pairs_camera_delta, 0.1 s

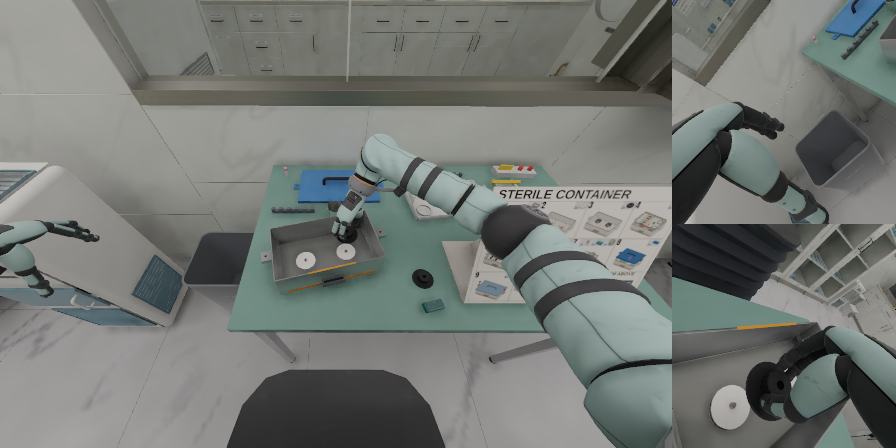R 31 20 581, 0 62 78, -72 55 -43, 22, tips 13 22 104, 18 57 105, 4 57 105. L -440 63 369, 0 62 78, 0 78 -62, 81, tips 13 10 103, 18 -89 104, 3 -90 105. Base. Head 0 44. Camera 580, 0 -62 -78

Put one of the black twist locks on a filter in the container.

R: position x=+2 y=+5 z=+7 rotation rx=-0.6 ry=-0.7 rz=+0.6 grip=-15 thumb thumb_x=+2 thumb_y=+19 thumb_z=-6 index index_x=-1 index_y=-13 index_z=-4 middle middle_x=+0 middle_y=-8 middle_z=-3 | L: position x=+0 y=+0 z=+0 rotation rx=+0.0 ry=+0.0 rz=+0.0 | base forward=+0 left=+0 turn_left=+0.0
